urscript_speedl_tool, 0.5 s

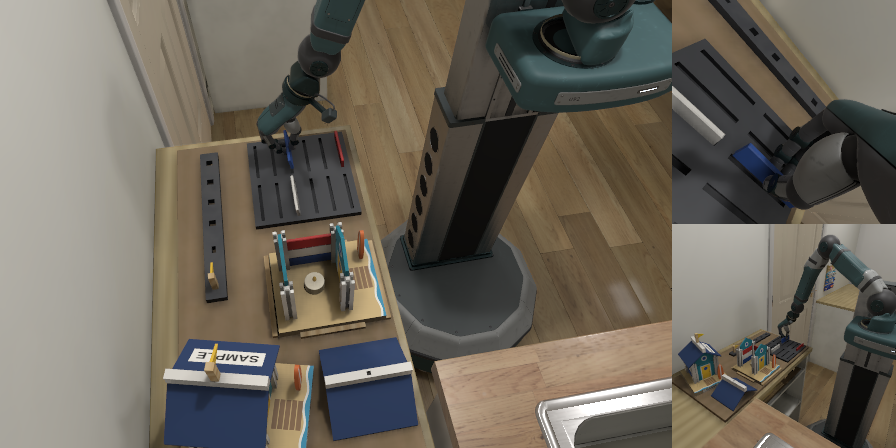R -98 813 739, 17 98 12, -97 19 -16, 3, tips 15 37 124, 21 55 125, 4 56 125. Base. Camera 1741, 0 83 56, 100 -1 0

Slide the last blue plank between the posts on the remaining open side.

speedl(in_tool([0.127, -0.024, -0.110, 0.10, -0.21, -0.53]), a=5)
rq_move(255)
set_thumb([0.000, 0.000, 0.000])
set_index([0.000, 0.000, 0.000])
set_middle([0.000, 0.000, 0.000])
set_base([0.000, 0.000, 0.000])
